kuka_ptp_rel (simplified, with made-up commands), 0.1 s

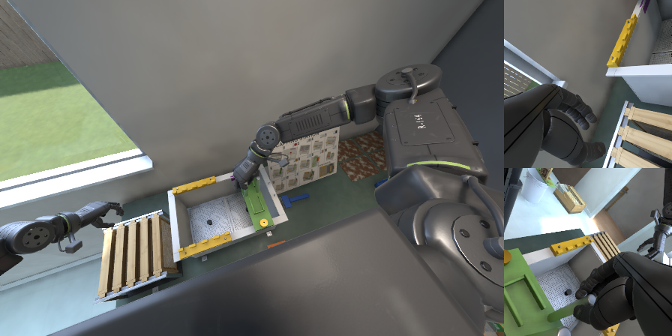R joints 91 46 -120 114 115 -38 -65, 377 -91 342, 3 2 -100, -35 94 1, 6, tips 12 27 104, 20 44 105, 5 48 105, -9 36 47, -18 35 43. L joints 47 84 -82 108 86 -23 -17, 423 358 297, 0 0 -100, -82 57 0, 25, tips 13 -21 105, 20 -58 105, 5 -58 105, -8 -34 56, -18 -33 50. Torso joints 934. Base. Head -19 57. Camera 119 -22 864, 51 -18 -84, -33 -94 0

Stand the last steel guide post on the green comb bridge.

R: PTP_REL {A1 -0.05, A2 -0.01, A3 0.06, A4 -0.09, A5 0.07, A6 -0.07, A7 -0.07}
R: GRIP(0.0)
R: SET_thumb({thumb_x -0.2, thumb_y -4.4, thumb_z 0.9})
R: SET_middle({middle_x 1.1, middle_y 4.6, middle_z 2.4})
L: PTP_REL {A1 0.02, A2 -0.06, A3 0.02, A4 -0.06, A5 0.02, A6 -0.06, A7 -0.01}
L: GRIP(24.3)
